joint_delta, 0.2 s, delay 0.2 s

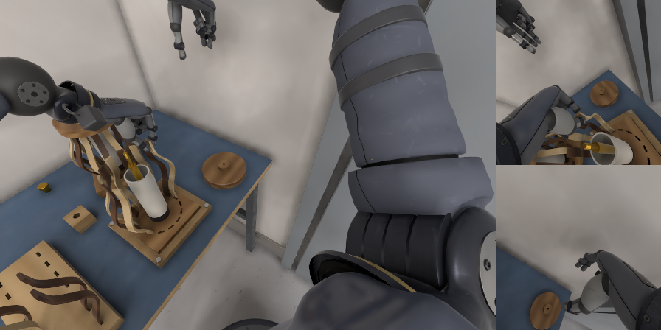R joints 129 26 -120 69 -91 102 -81, 626 -291 383, 0 0 -100, 34 -94 0, 72, tips 15 3 125, 24 90 126, 7 90 125, -10 40 66, -21 39 59. L joints 107 17 -101 88 107 -43 -1, 538 -98 244, 3 -8 -100, -35 93 -9, 0, tips 16 -40 124, 16 -54 125, 7 -45 63, -10 -43 55, -22 -42 51. Torso joints 658. Base. Camera 113 -49 569, 53 -42 -73, -62 -79 0

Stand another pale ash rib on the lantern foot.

Rt500500500i500500500m500500500r500500500l500500499 L500502486506502514499501t503482493i503517492m500500500r500500500l500500500 B500500500
